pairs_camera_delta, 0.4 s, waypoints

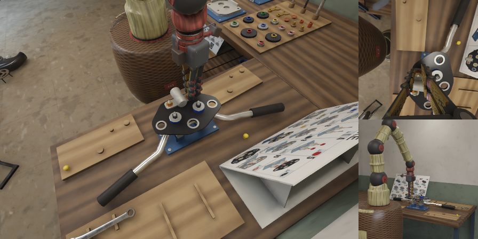R 37 -93 593, 7 57 82, 60 63 -49, 18. Camera 1422, -7 -57 -82

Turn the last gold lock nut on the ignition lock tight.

position x=-6 y=-1 z=+2 rotation rx=-2.7 ry=-22.6 rz=-32.0
